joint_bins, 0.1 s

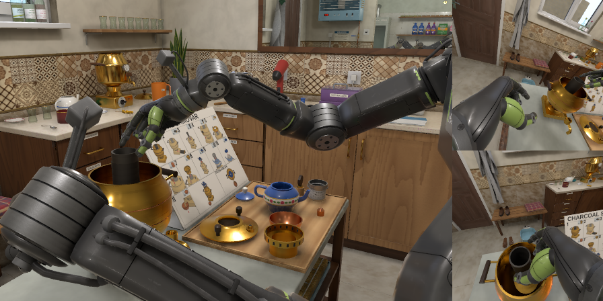R joints 59 5 -40 74 11 -74 89, 695 -16 1051, 38 52 -77, 81 -59 0, 51, tips 15 1 124, 15 92 126, 6 43 74, -10 40 66, -21 39 59. L joints 35 35 3 80 76 -74 21, 590 296 1038, 7 -81 -58, -100 -9 0, 20, tips 15 -22 124, 15 -71 125, 6 -43 74, -10 -40 66, -21 -39 59. Torso joints 462. Base. Camera 250 688 1279, 30 -91 -28, -95 -32 0

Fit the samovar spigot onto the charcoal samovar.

123 138 130 140 133 129 120 137 128 128 128 128 128 128 128 128 128 128 128 128 128 128 128 128 128 128 128 128 128 128 53 128 128 128 128 128 128 128 128 128 128 128 128 128 128 128 128 128 128 128
